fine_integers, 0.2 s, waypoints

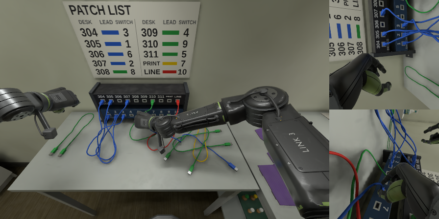R 548 102 880, 82 1 -57, -1 100 0, 7, tips 15 31 124, 15 62 126, 6 44 74, -10 40 66, -21 39 60. L 496 407 1011, 44 55 -71, -78 63 0, 16, tips 15 -25 124, 15 -68 125, 6 -44 74, -10 -40 66, -22 -39 59. Base. Head 0 42. Camera 106 3 1349, 75 0 -67, 0 -100 0
54815,10250,88050,-149,21768,24,654,1530,3147,12443,1533,6195,12587,640,4407,7376,-975,4008,6640,-2136,3914,6020,49592,40689,101093,-10417,21660,4245,1574,1456,-2518,12416,1521,-6810,12530,628,-4373,7375,-1015,-4041,6596,-2152,-3930,5933,0,0,0,-3,7263

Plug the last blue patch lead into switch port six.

54879,10297,88041,-131,21796,49,0,1527,3574,12440,1633,5495,12587,639,4409,7364,-977,4014,6584,-2124,3910,5995,49557,40721,101090,-10342,21653,4257,1566,1451,-2529,12416,1539,-6862,12498,620,-4389,7350,-1023,-4043,6613,-2122,-3932,5933,-7,24,2,-1,7264
